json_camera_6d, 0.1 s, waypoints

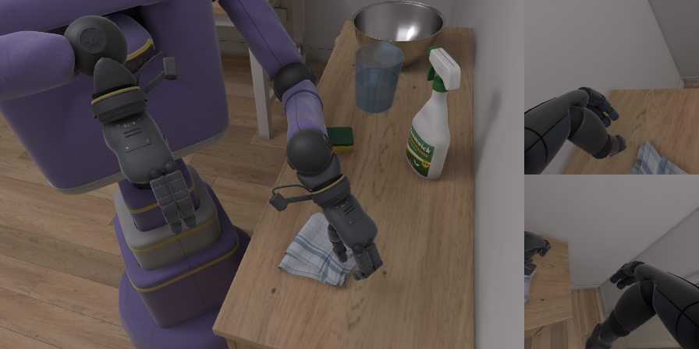R -122 27 558, 9 71 70, 44 60 -67, 83, tips 17 -11 104, 26 92 107, 7 92 107. L 150 147 700, 18 76 63, -59 -42 68, 26, tips 17 -20 106, 26 -61 106, 7 -61 106. Camera 1492, -9 -71 -70
{"right": {"position": [-0.122, 0.027, 0.558], "rotation": [0.895, -0.367, 0.252, 0.436, 0.603, -0.668], "gripper": 0.083, "thumb": [0.017, -0.011, 0.104], "index": [0.026, 0.092, 0.107], "middle": [0.007, 0.092, 0.107]}, "left": {"position": [0.150, 0.147, 0.700], "rotation": [-0.785, 0.493, -0.375, -0.593, -0.424, 0.684], "gripper": 0.026, "thumb": [0.017, -0.020, 0.106], "index": [0.026, -0.061, 0.106], "middle": [0.007, -0.061, 0.106]}}

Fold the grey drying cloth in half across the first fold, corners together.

{"right": {"position": [-0.122, 0.027, 0.558], "rotation": [0.895, -0.366, 0.253, 0.436, 0.604, -0.667], "gripper": 0.083, "thumb": [0.017, -0.011, 0.104], "index": [0.026, 0.092, 0.107], "middle": [0.007, 0.092, 0.107]}, "left": {"position": [0.162, 0.088, 0.718], "rotation": [-0.753, 0.519, -0.403, -0.653, -0.524, 0.547], "gripper": 0.026, "thumb": [0.017, -0.020, 0.106], "index": [0.026, -0.062, 0.106], "middle": [0.007, -0.062, 0.106]}}
